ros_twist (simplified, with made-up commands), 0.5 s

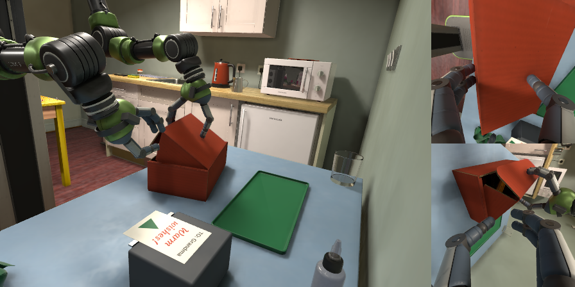R 559 -180 175, 31 82 -48, -11 53 84, 26, tips 0 -22 145, 12 21 147, -12 21 146. L 579 11 153, -17 0 -98, 98 -2 -17, 86, tips 0 50 146, 12 -53 146, -12 -53 147. Base. Camera 807 -713 358, -18 93 -31, 97 21 7

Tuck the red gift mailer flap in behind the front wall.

right_twist: {linear: {x: 0.031, y: -0.118, z: -0.062}, angular: {x: 0.23, y: -0.06, z: -1.14}}
right_gripper: {position: 0.012}
right_thumb: {thumb_x: 0.000, thumb_y: 0.024, thumb_z: -0.004}
right_index: {index_x: 0.000, index_y: -0.022, index_z: -0.002}
right_middle: {middle_x: 0.000, middle_y: -0.020, middle_z: -0.002}
left_twist: {linear: {x: 0.009, y: 0.000, z: -0.005}, angular: {x: 0.00, y: -0.04, z: 0.00}}
left_gripper: {position: 0.065}
left_thumb: {thumb_x: 0.000, thumb_y: -0.010, thumb_z: -0.002}
left_index: {index_x: 0.000, index_y: 0.008, index_z: -0.001}
left_middle: {middle_x: 0.000, middle_y: 0.011, middle_z: -0.001}
cmd_vel: {linear: {x: 0.000, y: 0.000}, angular: {z: 0.000}}
